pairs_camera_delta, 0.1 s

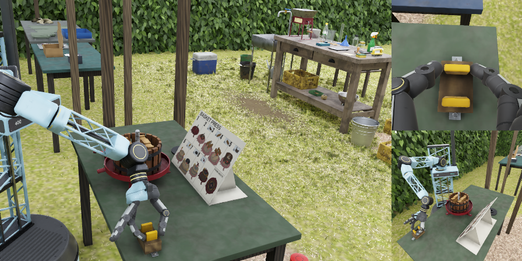R -153 348 1333, 26 93 -27, -90 13 -41, 43, tips 0 -35 176, 30 125 156, 0 31 178, -30 125 156. Base. Camera 909, 6 -92 -38

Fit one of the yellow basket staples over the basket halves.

grip=-9 thumb thumb_x=+0 thumb_y=+5 thumb_z=+0 index index_x=+0 index_y=+0 index_z=+0 middle middle_x=+0 middle_y=-5 middle_z=+0 ring ring_x=+0 ring_y=+0 ring_z=+0 | base forward=+0 left=+0 turn_left=+0.0
